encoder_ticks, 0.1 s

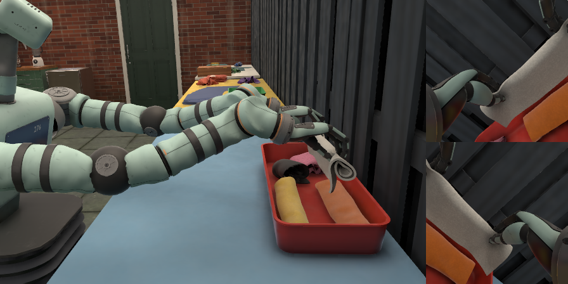R joints 94 14 -17 38 15 -54 49, 854 -83 175, 54 0 -84, 84 -1 54, 7, tips 13 37 105, 18 55 106, 4 59 104. L joints 94 15 -17 38 15 -54 48, 854 86 175, 54 0 -84, -84 0 -54, 9, tips 13 -37 104, 19 -56 106, 4 -62 105. Torso joints 136. Base. Camera 641 -776 425, -5 96 -29, 100 4 -4
3116,2212,1850,2480,2221,1437,2602,7,13,37,105,18,55,106,4,59,104,3112,2215,1853,2485,2223,1437,2594,9,13,-37,104,19,-56,106,4,-62,105,136,0,0,2048

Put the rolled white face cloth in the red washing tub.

3115,2212,1850,2480,2221,1436,2602,0,15,56,98,18,41,102,4,57,104,3111,2216,1854,2487,2224,1437,2593,0,14,-50,99,17,-43,102,4,-61,104,136,0,0,2048
